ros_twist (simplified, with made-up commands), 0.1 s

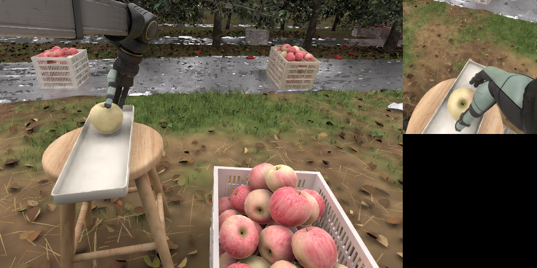R 630 -208 523, -50 33 -80, 87 16 -47, 93, tips 15 -7 124, 21 100 126, 4 100 126, -13 101 122. Camera -25 -320 777, 86 -20 -48, -21 -98 3

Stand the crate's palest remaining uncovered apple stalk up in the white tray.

twist: {linear: {x: -0.019, y: -0.157, z: 0.070}, angular: {x: -0.16, y: 0.00, z: -0.20}}
gripper: {position: 0.093}
thumb: {thumb_x: 0.000, thumb_y: 0.000, thumb_z: 0.000}
index: {index_x: 0.000, index_y: 0.000, index_z: 0.000}
middle: {middle_x: 0.000, middle_y: 0.000, middle_z: 0.000}
ring: {ring_x: 0.000, ring_y: 0.000, ring_z: 0.000}
